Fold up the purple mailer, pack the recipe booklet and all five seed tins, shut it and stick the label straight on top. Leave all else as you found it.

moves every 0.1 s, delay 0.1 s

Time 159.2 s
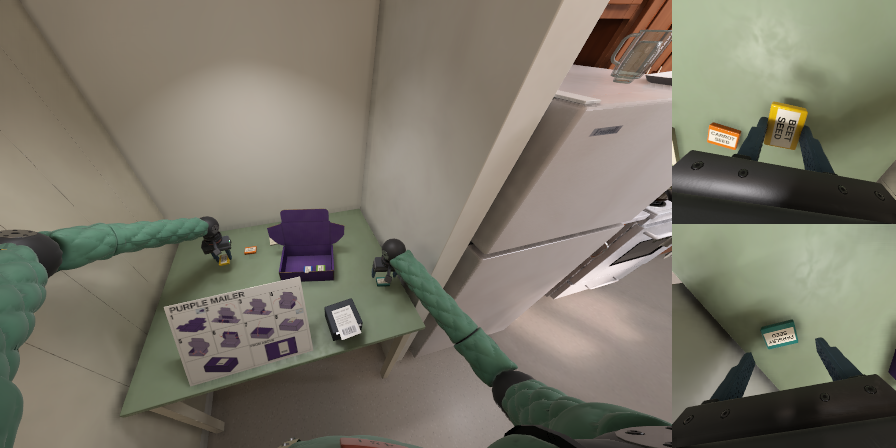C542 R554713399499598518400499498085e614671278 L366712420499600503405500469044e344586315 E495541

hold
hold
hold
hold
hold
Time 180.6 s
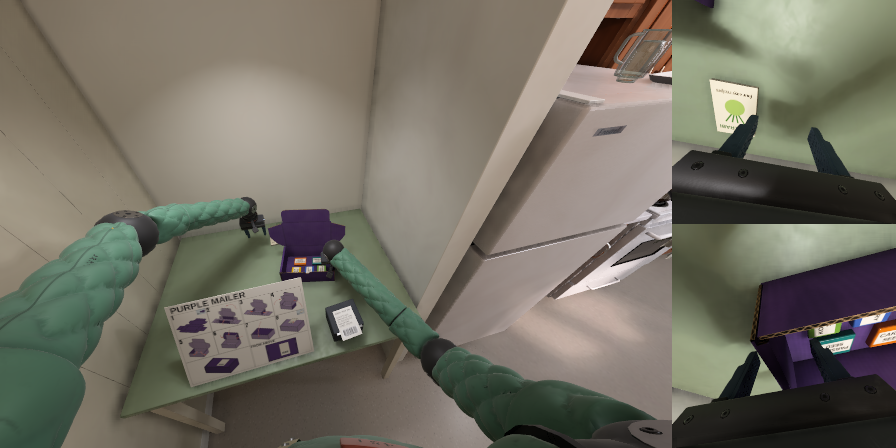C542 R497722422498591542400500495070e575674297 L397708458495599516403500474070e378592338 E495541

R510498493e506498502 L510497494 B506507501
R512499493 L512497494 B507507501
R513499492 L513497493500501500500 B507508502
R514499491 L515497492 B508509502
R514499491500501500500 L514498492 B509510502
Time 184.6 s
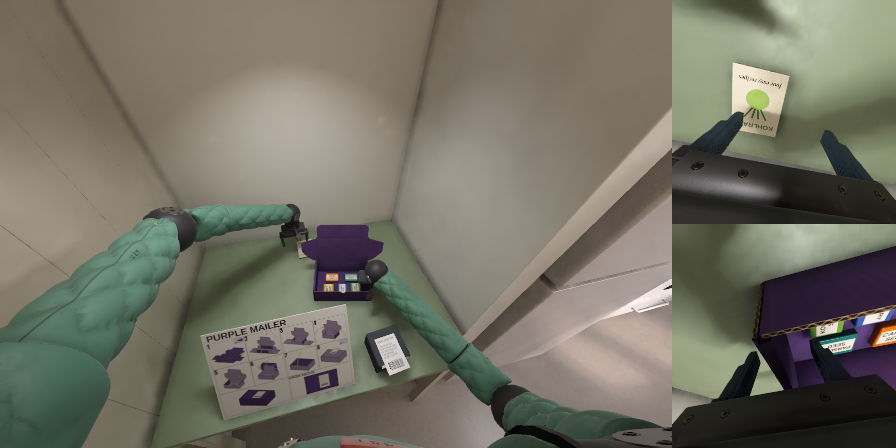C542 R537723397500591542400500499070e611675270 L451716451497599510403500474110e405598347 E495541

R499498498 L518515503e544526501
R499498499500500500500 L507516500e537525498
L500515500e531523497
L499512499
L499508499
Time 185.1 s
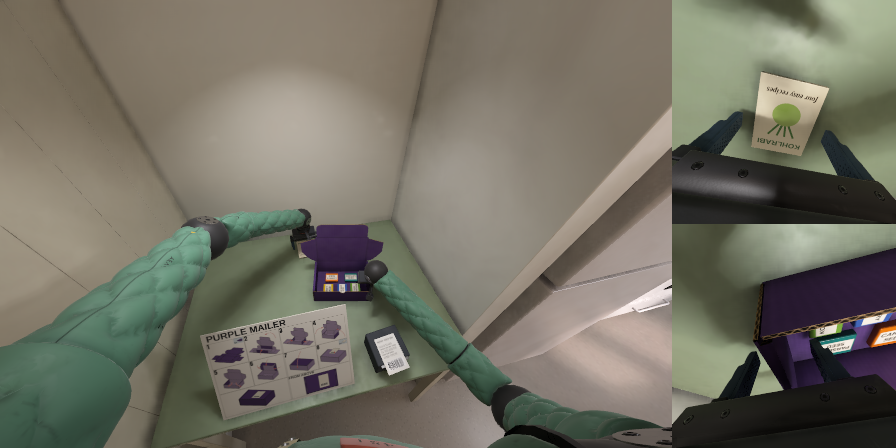C542 R536722397499591542400500498070e611675271 L458725453497599510403500474110e416605347 E495541

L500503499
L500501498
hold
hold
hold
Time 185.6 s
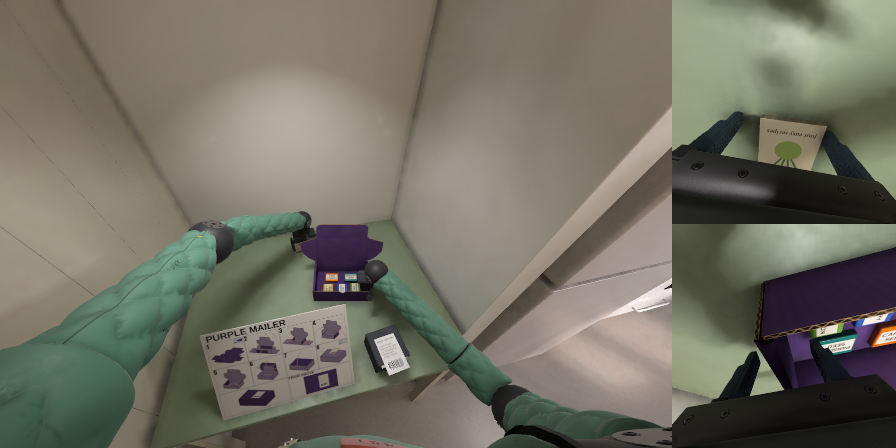C542 R536722397499591542400500498070e611675271 L458728453497599510403500474110e417607347 E495541

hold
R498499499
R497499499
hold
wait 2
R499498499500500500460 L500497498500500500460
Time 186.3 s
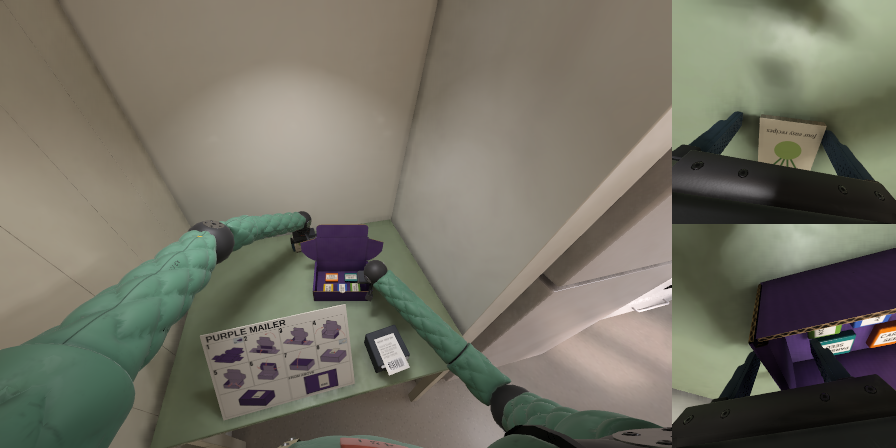C542 R536722397499591542400500498070e610675271 L458728453497599510403500474110e417607347 E495541

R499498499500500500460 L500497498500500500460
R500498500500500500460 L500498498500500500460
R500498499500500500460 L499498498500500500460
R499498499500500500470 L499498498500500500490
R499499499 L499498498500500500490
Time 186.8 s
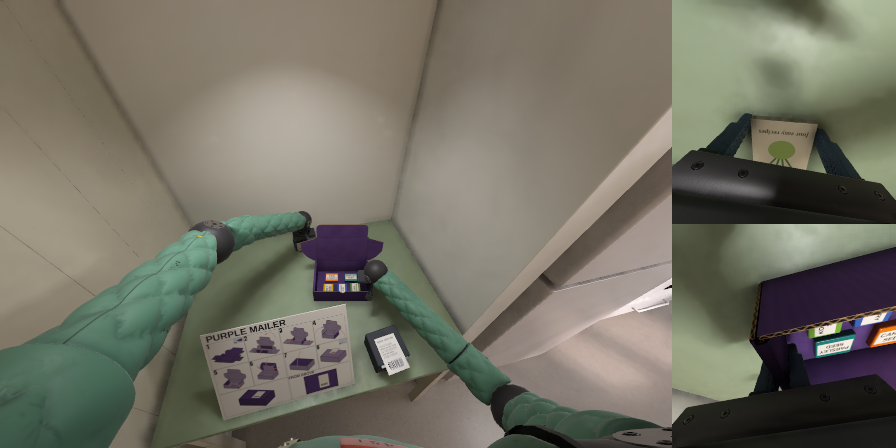C542 R536722397499591542400500499009e610675271 L458728453497599510403500474087e417607347 E495541

L499498498500500500490
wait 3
L499493499
L499485499
L494474498501500500500
L486465494501501500500
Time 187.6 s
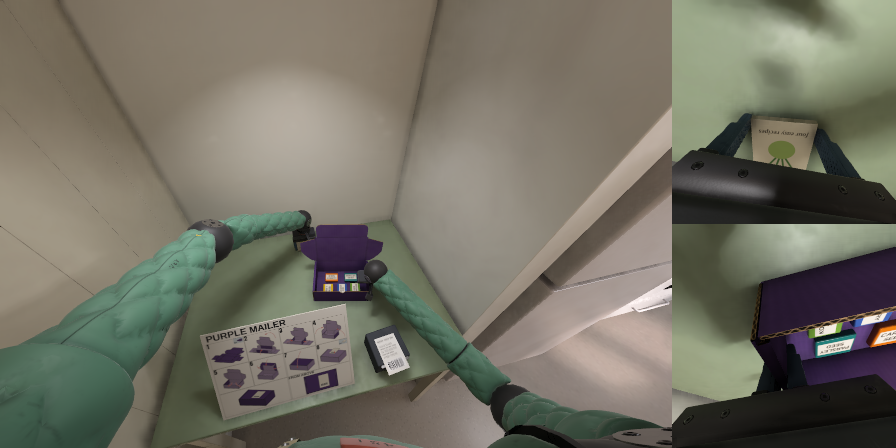C542 R536722397499591542400500498009e610675271 L457724453497599510403500474087e412603347 E495541

L476464491501501500500e469478500
L469470488501501500500e468480497
L464475486501502500500e466484494
L463478484e466488491
L462479484501501500500e467488490
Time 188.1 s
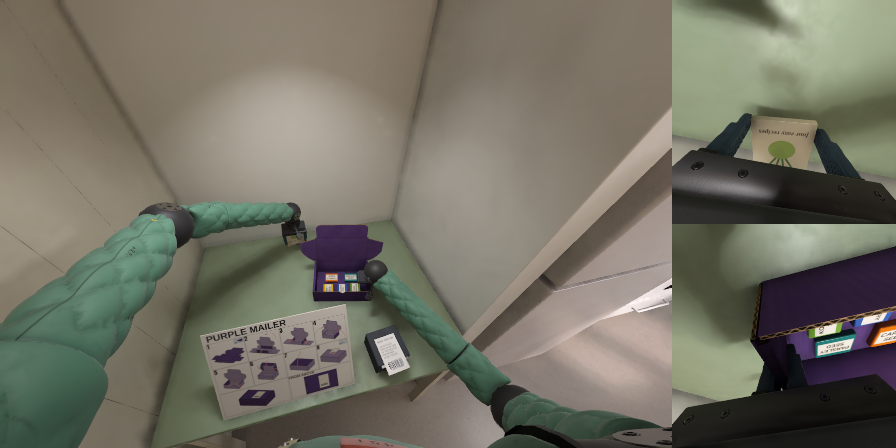C542 R536722397499591542400500498009e611675271 L444709448497599512403500477087e389589344 E495541

L461479484501501500500e468488489
L471483487501501500500
L487492493
L498497498
hold
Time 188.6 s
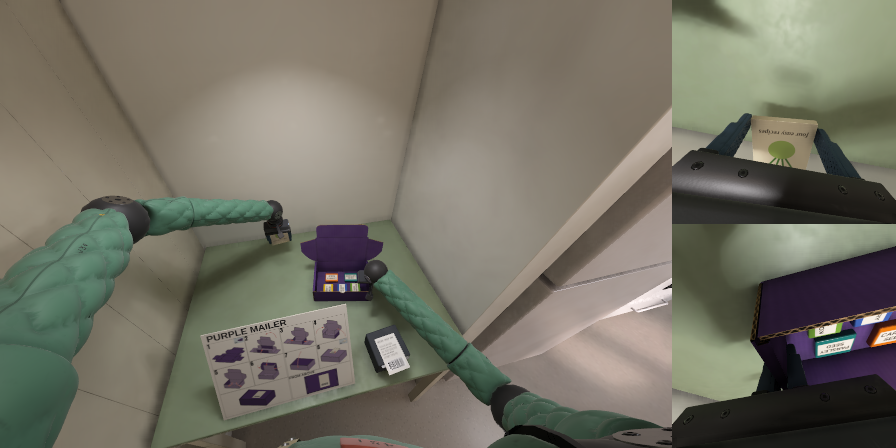C542 R537722397499591542400500499009e611675271 L430703443497599514402501478087e377583340 E495541

L501498499
hold
hold
hold
hold
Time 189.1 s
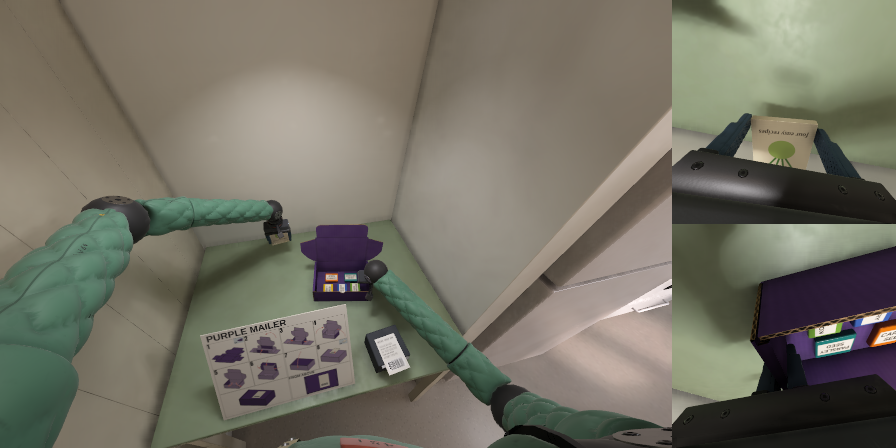C542 R536722397499591542400500498009e611675271 L430703443497599514403500478087e376583340 E495541

hold
R501499499 L500498499
L500499500
hold
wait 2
R501499507
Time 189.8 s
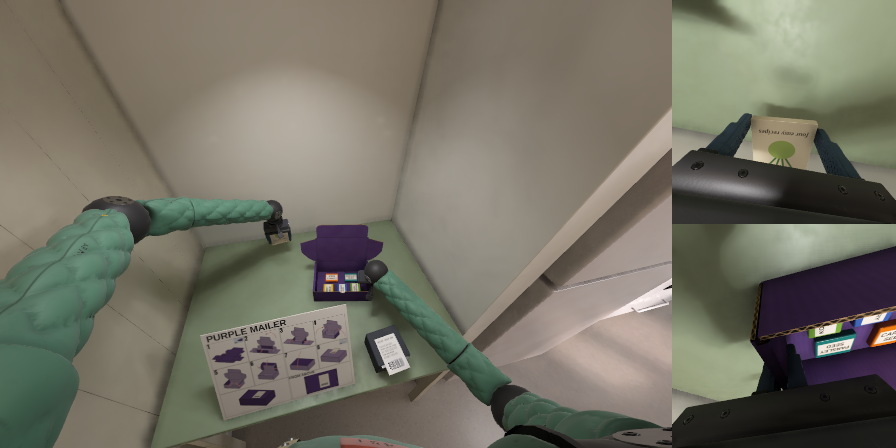C542 R536722397499591542400500498009e611675271 L430703443497599514403500478087e377583340 E495541

R501499516500499500500
R500499527500498500500
R500499535500498500500
R501499543500497500500
R501499547500496500500
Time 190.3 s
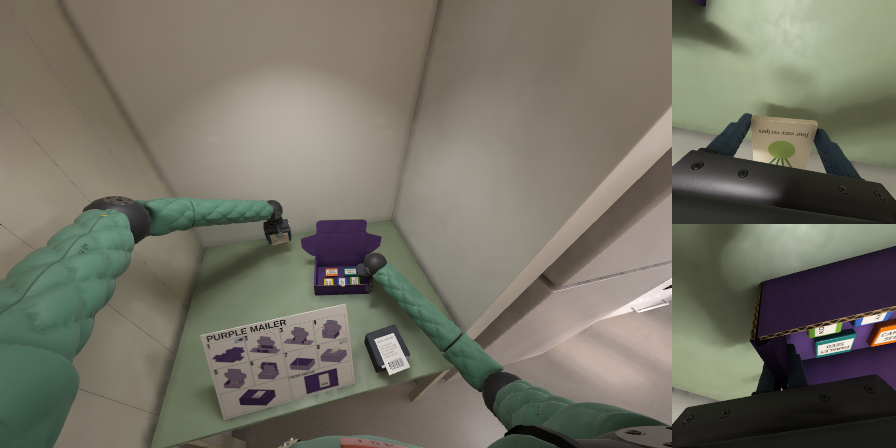C542 R536722411497591542400500495009e606673283 L430703443497599514403500478087e377583340 E495541

R501499549500496500500
R500499548500497500500
R501499547500497500500 L500497498
R500499545501497500500e478481543
R500499541501497500500
